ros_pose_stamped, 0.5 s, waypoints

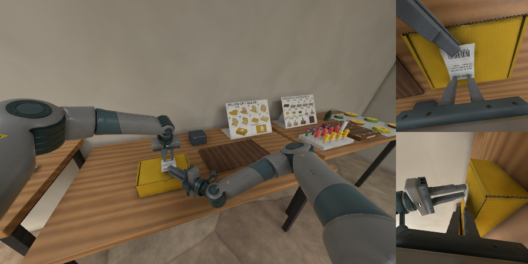R 638 -29 107, 81 57 -13, -16 -1 -99, 13. L 740 -23 99, 35 0 -94, 0 100 0, 30. Base. Head -16 29. Camera 141 -25 581, 84 -24 -48, -27 -96 0
right_pose: {position: {x: 0.6382, y: -0.0293, z: 0.1071}, orientation: {x: -0.652, y: 0.375, z: -0.279, w: 0.597}}
right_gripper: {position: 0.0125}
left_pose: {position: {x: 0.7399, y: -0.0227, z: 0.0985}, orientation: {x: 0.000, y: 0.984, z: 0.002, w: 0.176}}
left_gripper: {position: 0.0300}
base: {forward: 0.0000, left: 0.0000, turn_left: 0.000}
head: {pan: -0.276, tilt: 0.498}

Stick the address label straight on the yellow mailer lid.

right_pose: {position: {x: 0.5921, y: -0.0805, z: 0.1363}, orientation: {x: -0.652, y: 0.376, z: -0.278, w: 0.597}}
right_gripper: {position: 0.0195}
left_pose: {position: {x: 0.7234, y: -0.0224, z: 0.1049}, orientation: {x: 0.001, y: 0.985, z: 0.004, w: 0.173}}
left_gripper: {position: 0.0302}
